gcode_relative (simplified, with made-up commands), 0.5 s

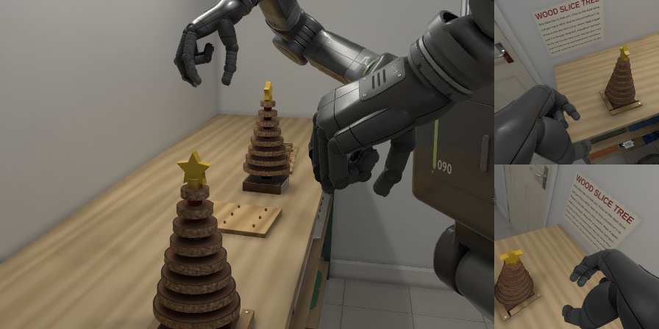R 415 -241 316, 0 26 -97, 100 0 0, 36, tips 15 21 124, 24 73 125, 7 73 125, -10 40 66, -21 39 59. L 388 223 273, -18 -36 -91, -89 45 0, 20, tips 15 -22 124, 15 -71 126, 7 -43 74, -10 -40 66, -22 -39 60. Base. Camera 637 672 432, -29 -92 -27, -95 30 1

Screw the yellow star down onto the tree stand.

M2
